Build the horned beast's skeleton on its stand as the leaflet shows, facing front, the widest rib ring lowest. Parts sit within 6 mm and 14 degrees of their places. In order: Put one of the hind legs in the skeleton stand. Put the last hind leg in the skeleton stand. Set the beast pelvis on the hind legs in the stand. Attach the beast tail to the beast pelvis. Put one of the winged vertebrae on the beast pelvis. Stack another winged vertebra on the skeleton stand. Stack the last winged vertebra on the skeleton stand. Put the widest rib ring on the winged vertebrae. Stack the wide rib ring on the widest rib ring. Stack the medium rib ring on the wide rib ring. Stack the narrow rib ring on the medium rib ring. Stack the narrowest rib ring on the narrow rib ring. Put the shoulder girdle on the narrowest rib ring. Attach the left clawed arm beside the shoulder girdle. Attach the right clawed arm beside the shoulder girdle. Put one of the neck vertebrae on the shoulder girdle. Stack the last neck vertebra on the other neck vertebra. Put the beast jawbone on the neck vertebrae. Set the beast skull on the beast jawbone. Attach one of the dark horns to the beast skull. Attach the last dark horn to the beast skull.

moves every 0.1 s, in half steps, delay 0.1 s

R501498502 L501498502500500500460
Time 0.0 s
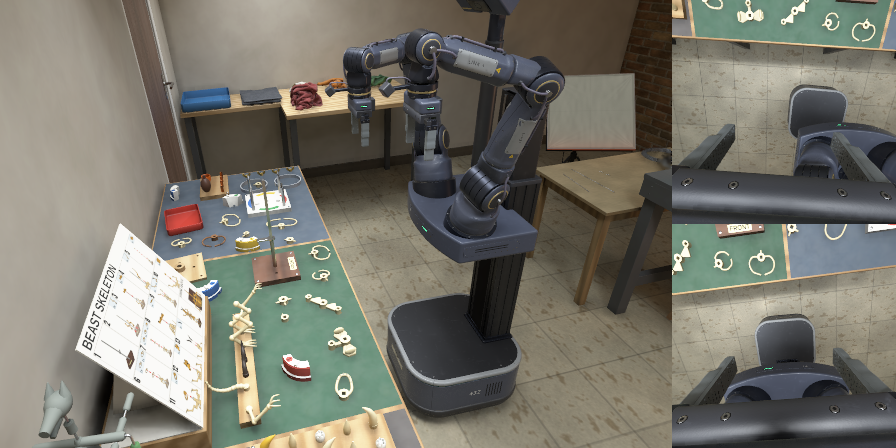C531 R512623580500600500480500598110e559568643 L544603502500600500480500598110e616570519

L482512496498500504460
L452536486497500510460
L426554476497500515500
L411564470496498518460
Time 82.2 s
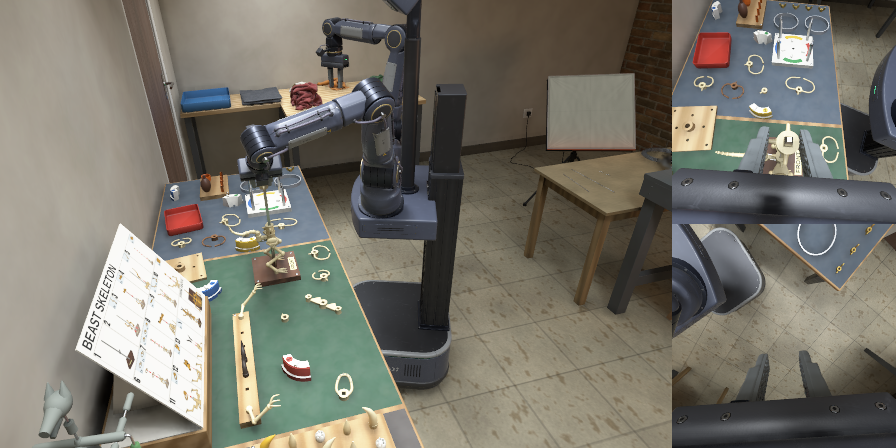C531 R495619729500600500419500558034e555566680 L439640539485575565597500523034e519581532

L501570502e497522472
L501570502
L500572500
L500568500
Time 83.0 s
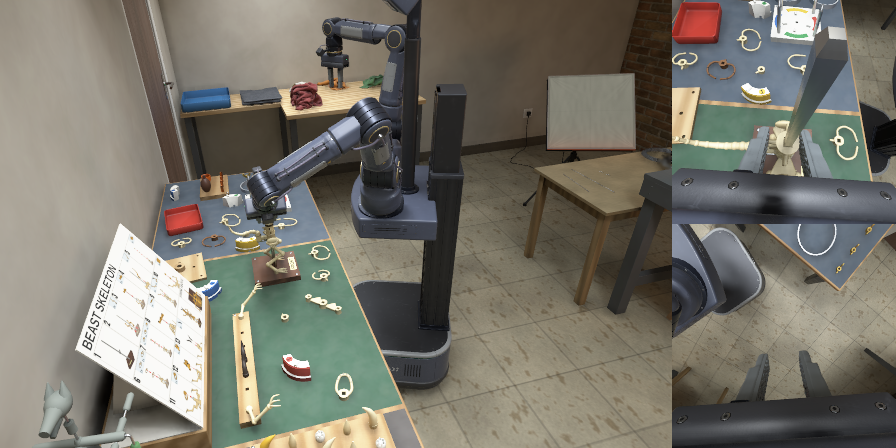C531 R495619729500600500419500558034e555566680 L439669539485574565597500523034e516590522

hold
hold
L500498500500500500510
L500498500500500500509
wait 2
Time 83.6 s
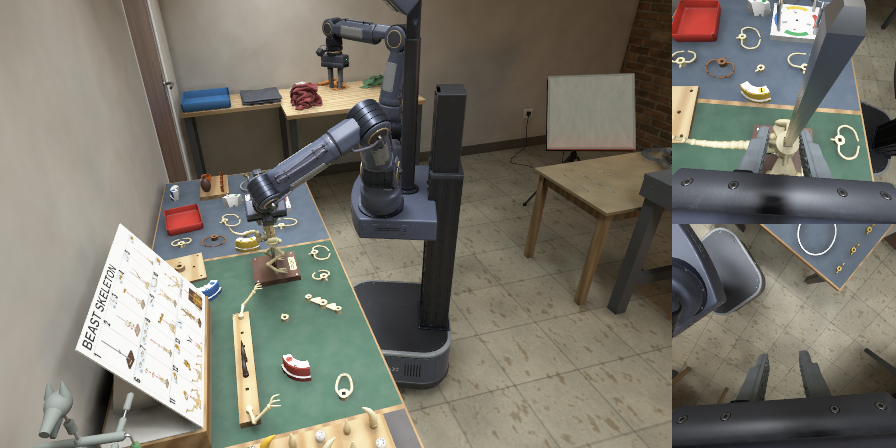C531 R495619729500600500419500558034e555566680 L439669539485574565597500522039e515591521

L503494498
L509472478
L513444457498500501500
L514420446496500501500
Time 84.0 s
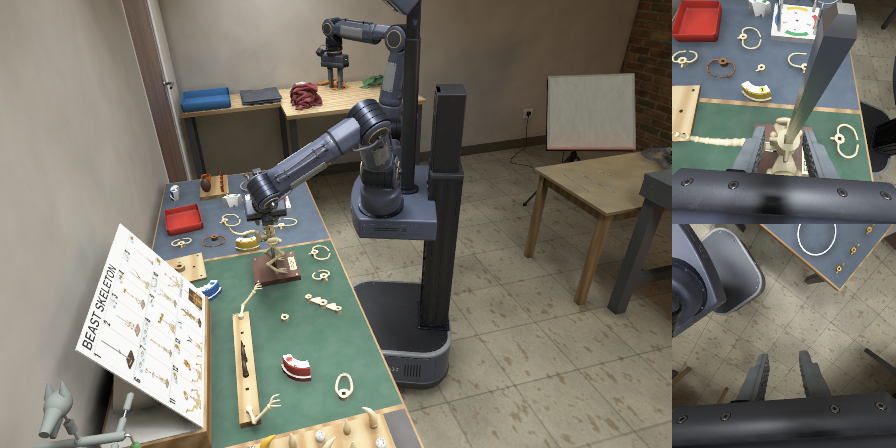C531 R494619729500600500419500558034e555566680 L440667537485575565597500523043e516590522

L514404446490498497500
L509390466481498495500
L502386493470496493500
L495390526459494489500
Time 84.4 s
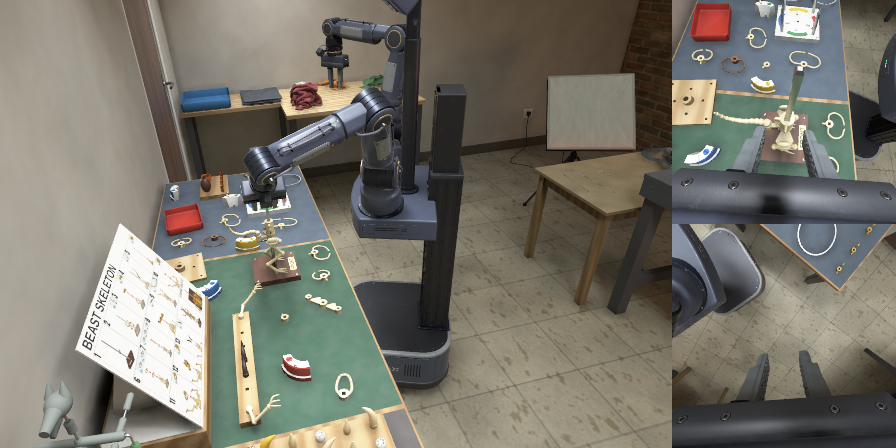C531 R495619729500600500419500558034e555566680 L442647526485580558597500524043e518584528

L493408553452494486500
L490426576449494486500
L490440588448492484500
L491454587453494485500
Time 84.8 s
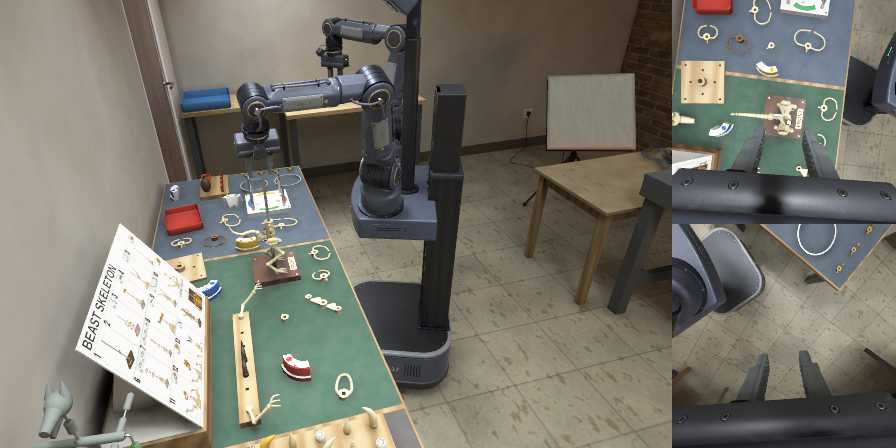C531 R495619729500600500419500558034e555566680 L440626536492596527596501528043e520574543

L493468573464496490500
L496484541481496495500
L500496510493498498500
hold
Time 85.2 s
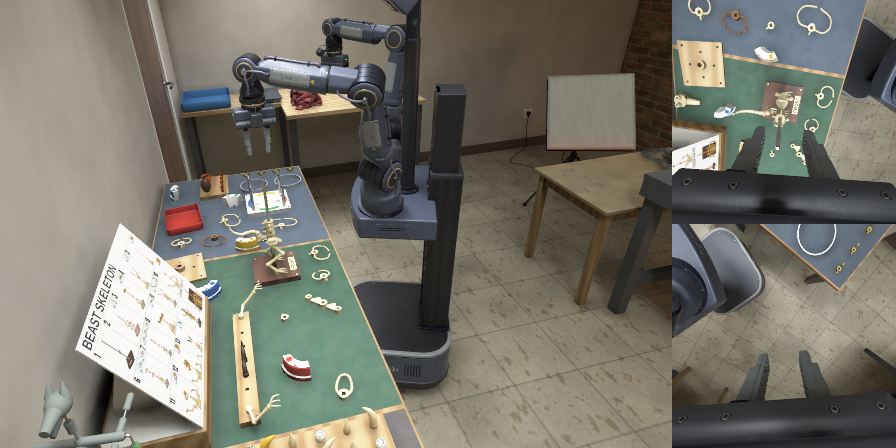C531 R494619729500600500419500558034e555566680 L438619551499600500595501531043e516574544

L503500500
B500500501
B501500509
B504501523
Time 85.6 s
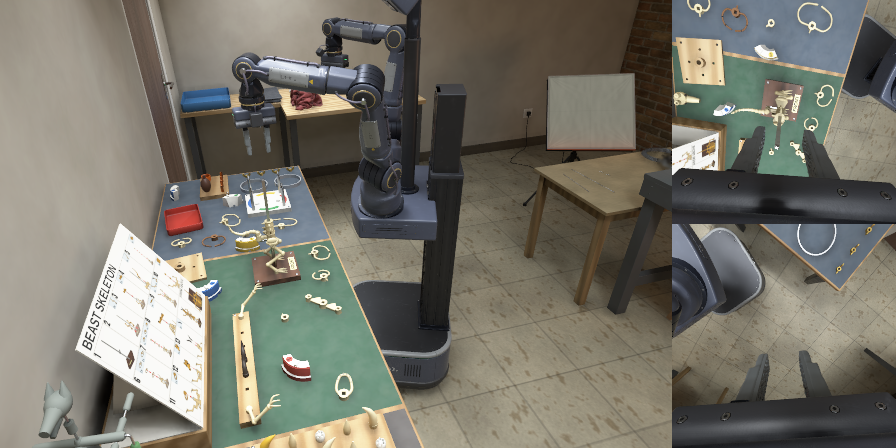C531 R494619729500600500418500558034e555566680 L439619550499600499595501532043e516575544

B507502539
B509502553
B510502561
B511502567
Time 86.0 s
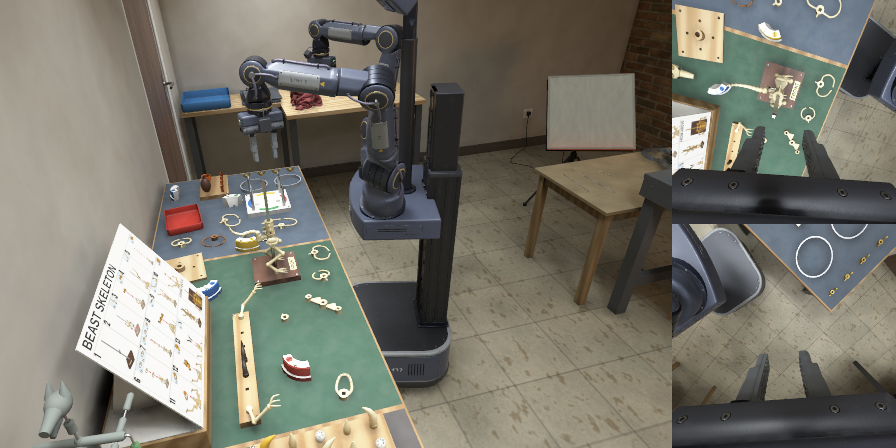C531 R478619720500600500412500547034e547566680 L447619536500600499590501544043e522575540

B510503565
B509503561
B508502550
B506501538
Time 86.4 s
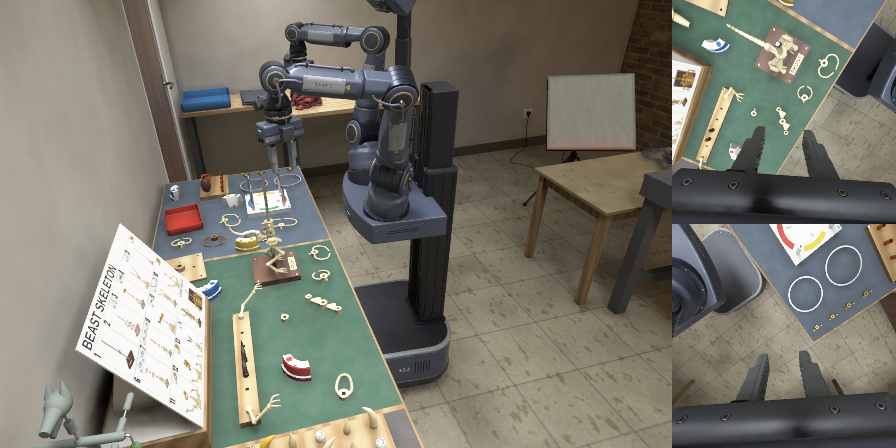C531 R458619704500600500404500529034e532566678 L461619517500600499580501560043e535574536

B504501522
hold
hold
hold
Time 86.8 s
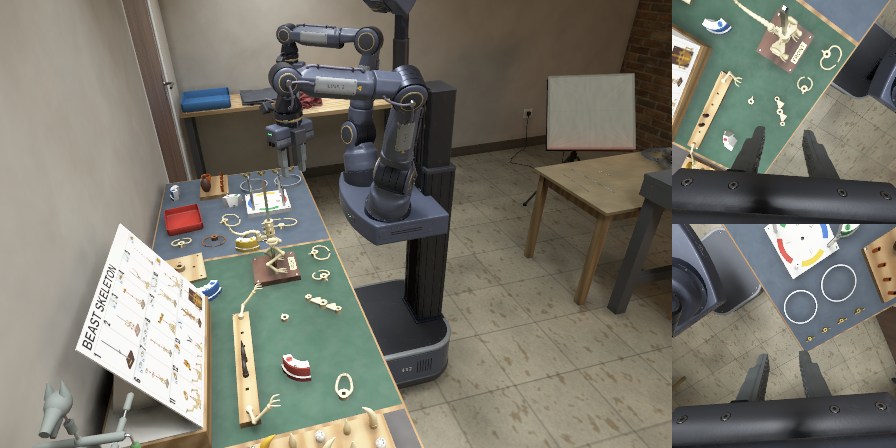C531 R452619699500600501403500524034e527566676 L466619512500600499576501565043e541574535

L501498502
hold
hold
hold
R484522479504514499510
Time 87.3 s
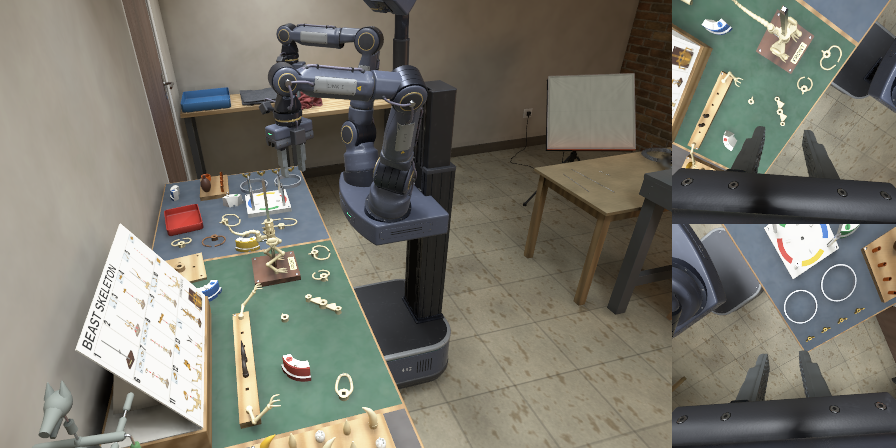C531 R452619699500600500403500524034e527566676 L466619512500600499576501565043e540575535

R466544458510530497500
R461558442514538495500
R463564432514538495500
R471560436511534494500
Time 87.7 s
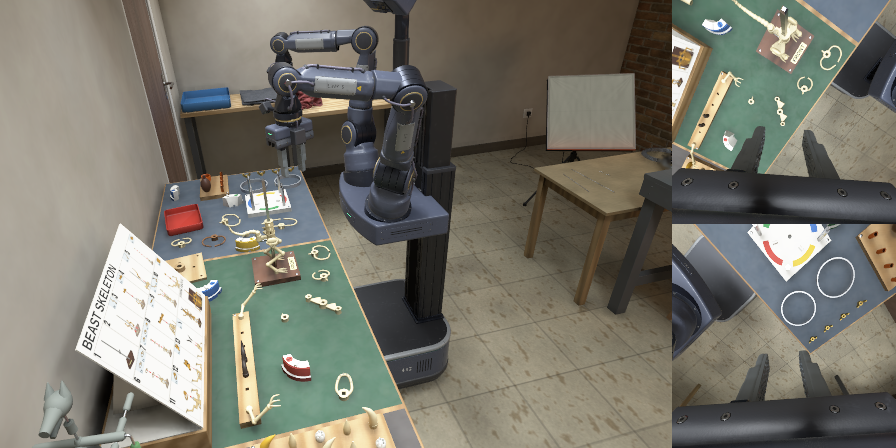C531 R446627691503600507409500541035e522566679 L466619512500600499576501565043e540575535

R482548446506528495500e435522605
R486540453505524496500e416546637
R486544448506524498500e389566628
R484554437506526495500
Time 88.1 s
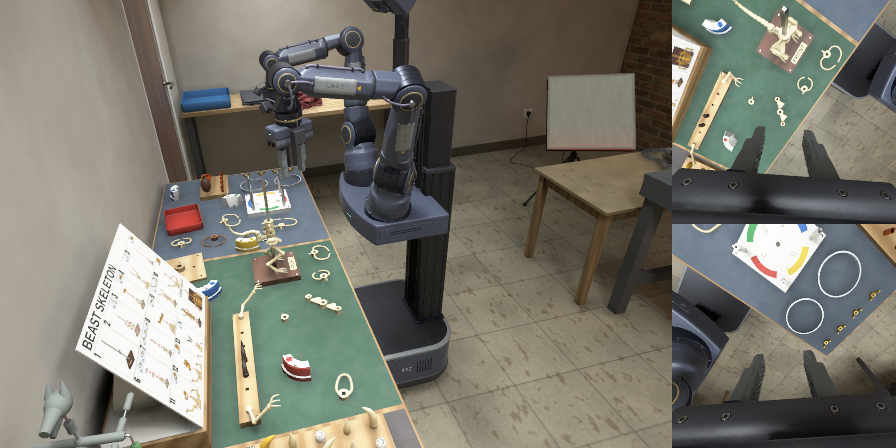C531 R441638678510599512420500560044e507571702 L466619512500600499576501565043e540574535

R486560425508530494500
R490566417507530492500
R493568412507530492500
R494568409507532492500
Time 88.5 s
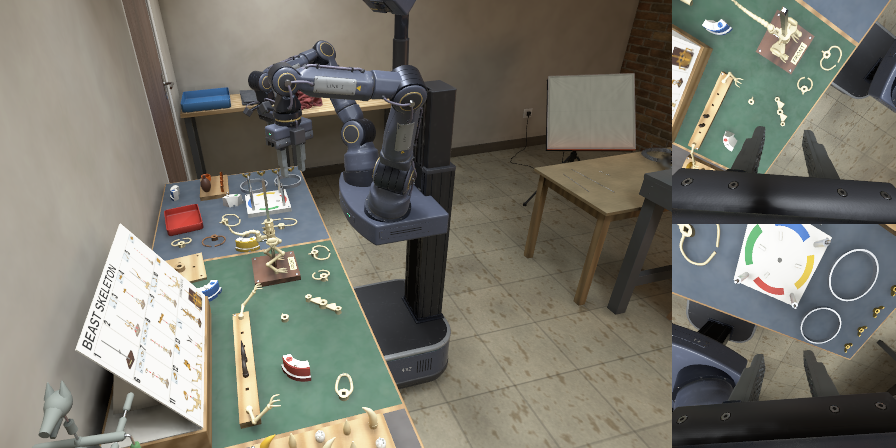C531 R437652662517597515434500575044e479585711 L466619513500600499576501565043e540575535

R494568409505532494500e402552451
R494570409504530492500e409556446
R495570408503530490500e419556436
R495568408503530490500e431554432
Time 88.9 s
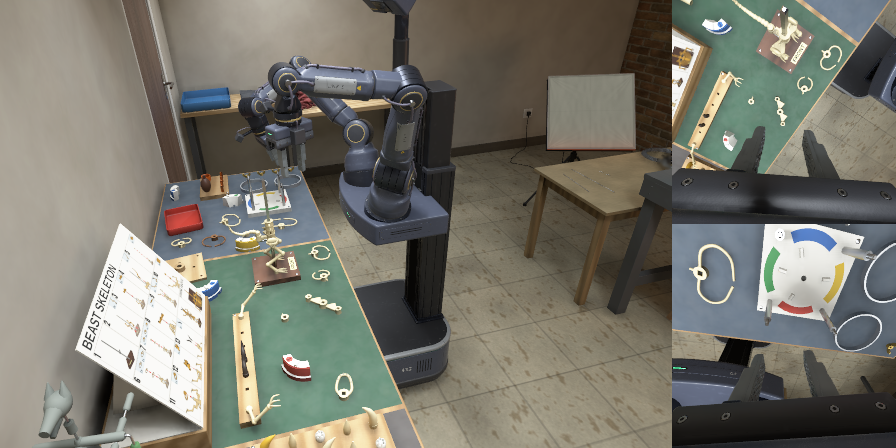C531 R436668642527595515453499588044e457596700 L466619512500600499576501565043e541574535

R495570408503530490500e438556429
R495570408501530492500e447558430
R495568411501530492500e455560431
R496570412501530492500e461562432
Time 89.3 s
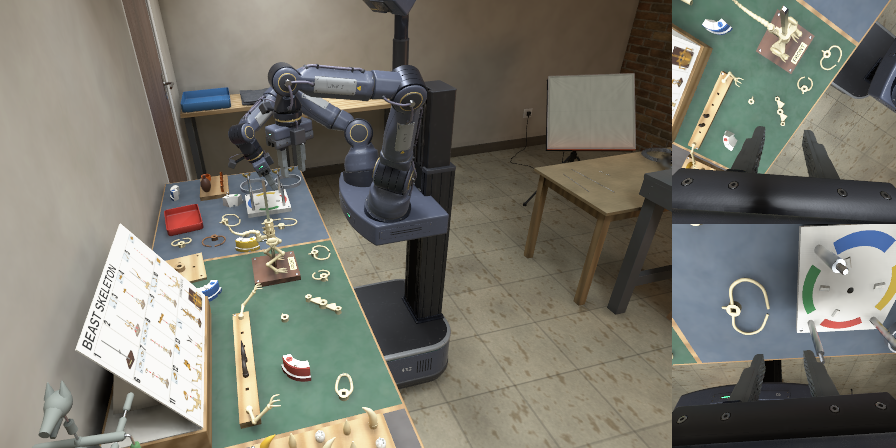C531 R434683622538592511475499597044e443609685 L466619512500600499576501565043e541574535

R499570420500526493500e468560439
R506560445499518496500e478548459
R509548468498512497500
R506524488
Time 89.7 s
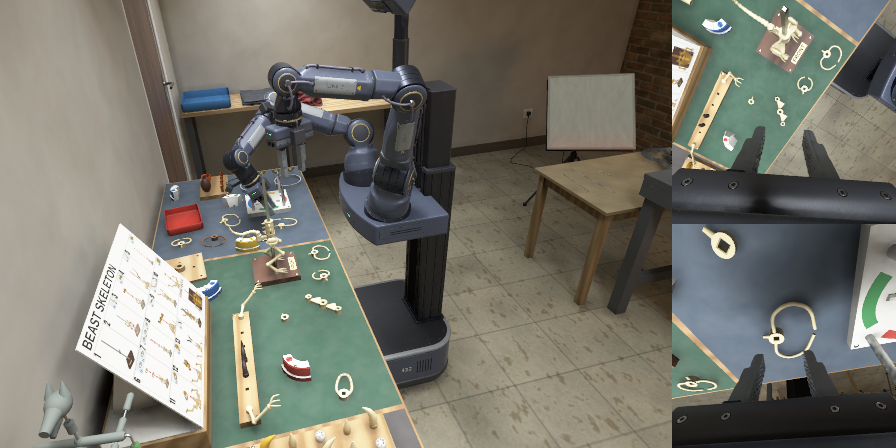C531 R434699605545589504493499600044e436621671 L466619512500600499576501565043e541574535

hold
hold
R501498502500500500500
hold
R503502500
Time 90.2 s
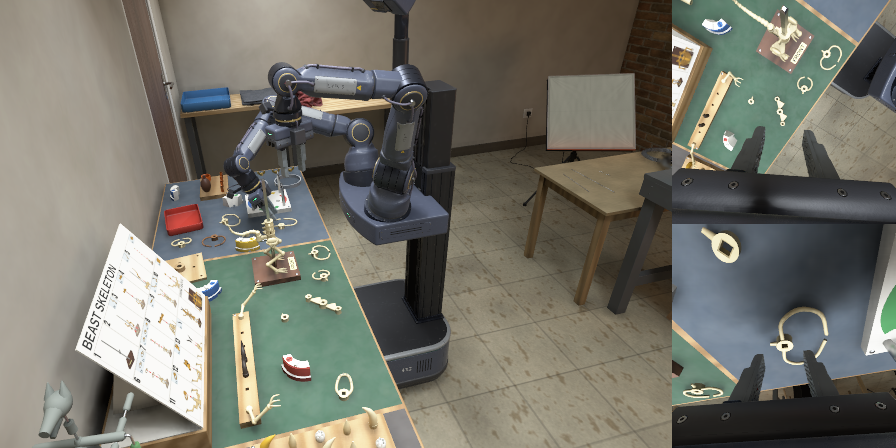C531 R435702603546589502495500600044e435623670 L466619512500600499576501565043e541574535

R514520499
R524538499
R527544499
R523540500
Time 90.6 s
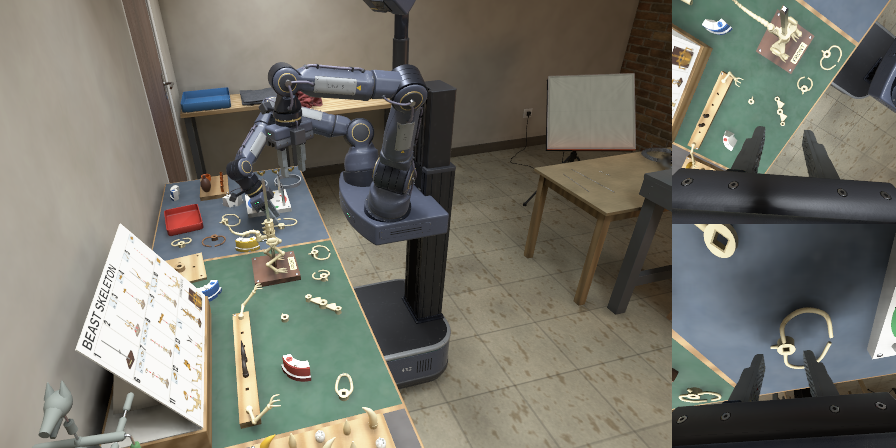C531 R437706603546589503495499600044e435625670 L466619512500600499576501565043e541574535

R514524502
R507510502500500500460
R502502503500500500460
R501500502500500500460
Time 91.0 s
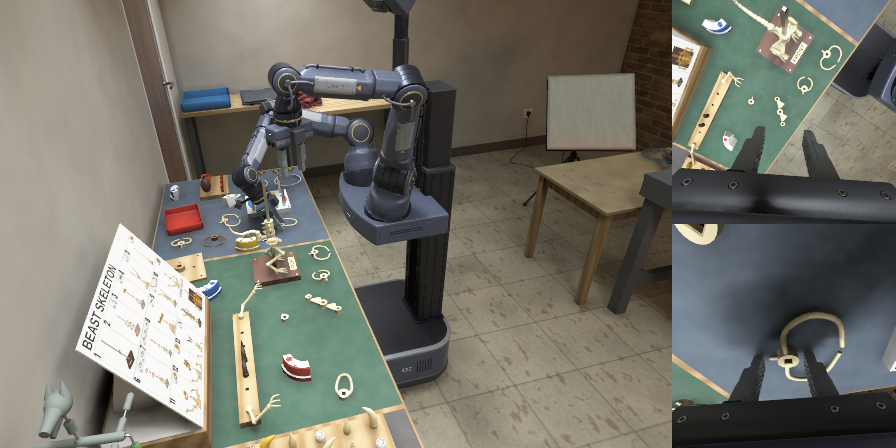C531 R440712602546589503495499600044e434627669 L466619512500600499576501565043e541574535

R501498502
R501498502498500501460
R501498502
R503490500
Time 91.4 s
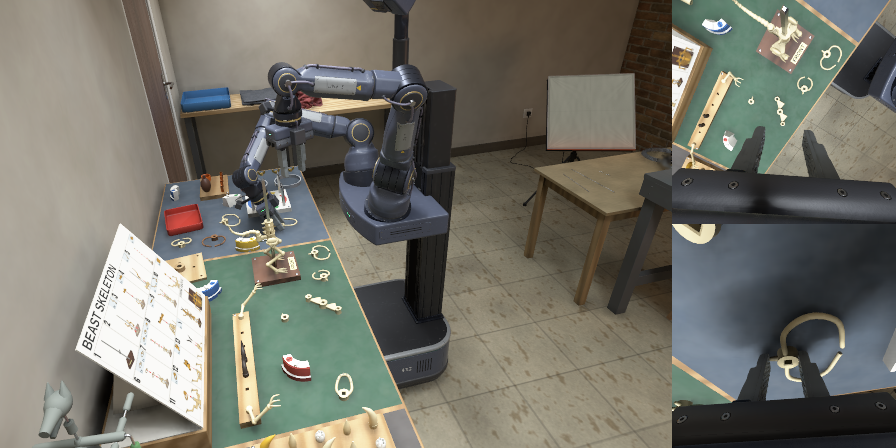C531 R440712602546589502495500600032e434627669 L466619512500600499576501565043e541574535

R502460493500504500500
R501428482500512500500e510470503
R502406460500528500500e514458499
R503396442500540500500e519452488
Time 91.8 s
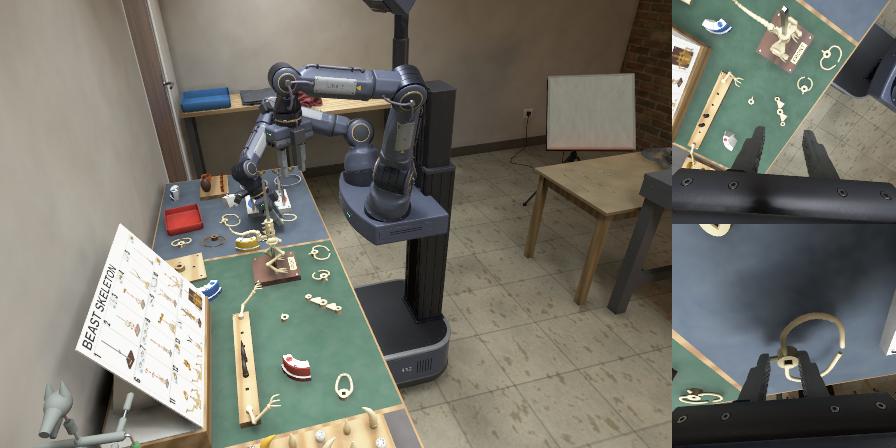C531 R440704600545589500500500600032e435623670 L466619512500600499576501565043e541574535

R503390432500546500500e522448483
R502396433500546500500e523452480
R501396432500546500500e526452478
R501394429500548500500e528454474
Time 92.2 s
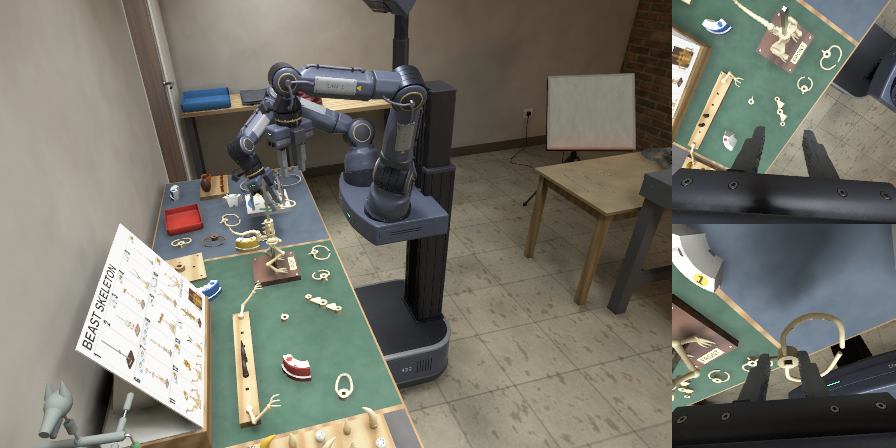C531 R441681586543589486532499595032e440612667 L466619512500600499576501565043e541574535

R502394430500548500500
R501398432498546501500
R500396427498548501500
R500398424498548501500
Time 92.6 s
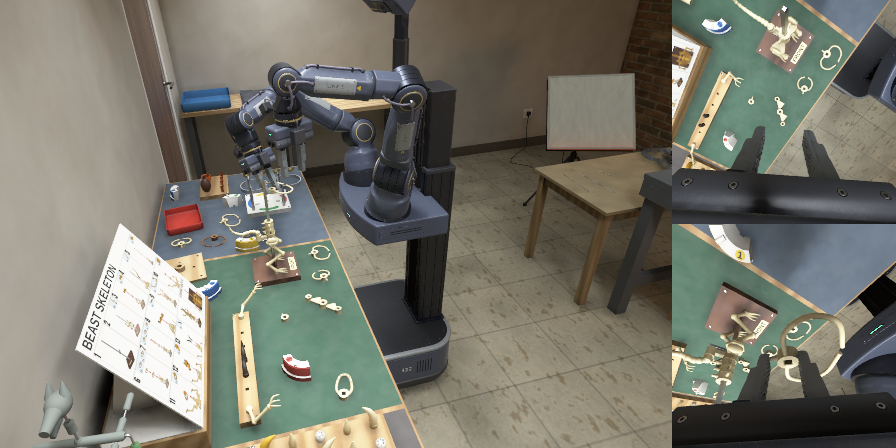C531 R440658570535589472564499577032e447601660 L466619512500600499576501565043e541574535

R500400422498550501500
R501408419500550500500e536484435
R500416412498548501500e538496418
R499434410498546501500
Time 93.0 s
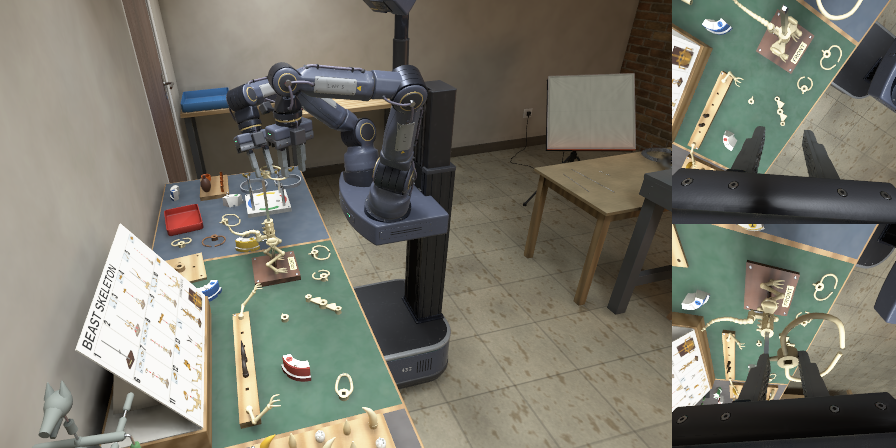C531 R440637553522590461587499549032e456594648 L466619512500600499576501565043e541574535

R501470426498536501500
R502502450498522501500
R500508480498510501500
hold
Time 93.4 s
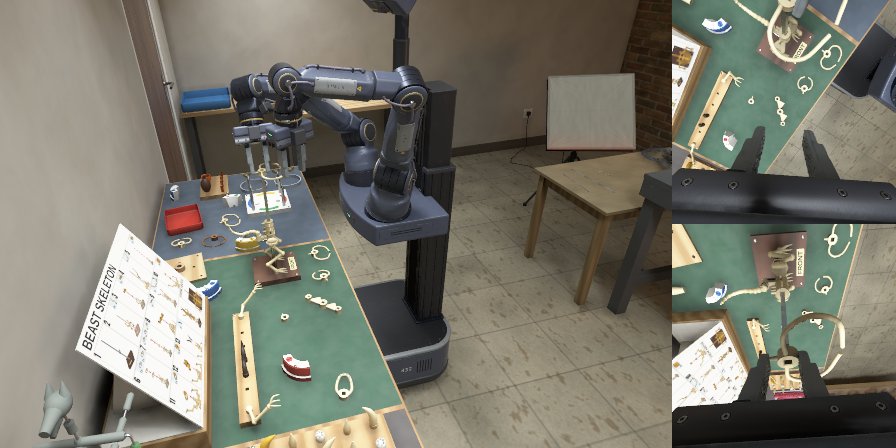C531 R440629536511589457597500524032e463596632 L466619512500600499576501565043e541575535

hold
hold
hold
hold
hold
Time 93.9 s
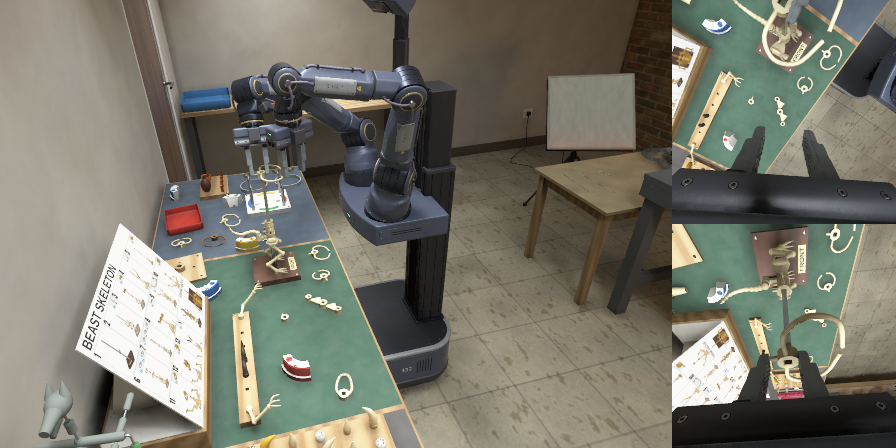C531 R440630536510589456597500523032e463596632 L466619512500600499576501565043e541575535

R502498506
hold
hold
hold
R503502500499500498500
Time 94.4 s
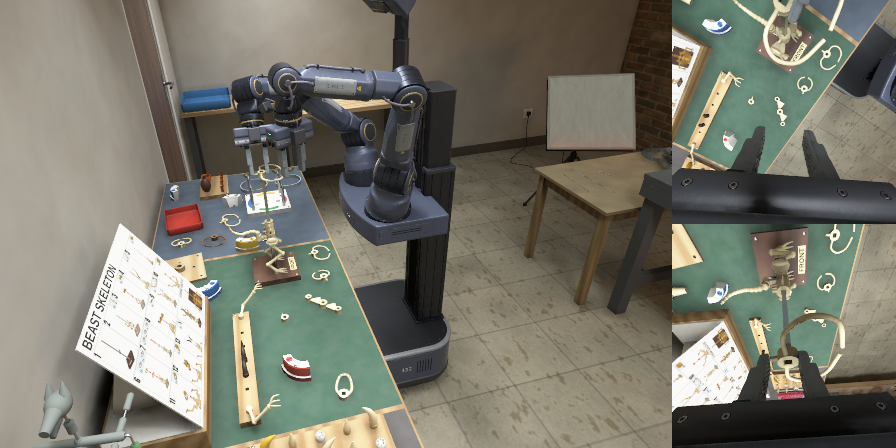C531 R440630536510589456597500523032e463596632 L466619512500600499576501565043e541575535

R504506499498500497500
R504514502
R502522503
R501538504
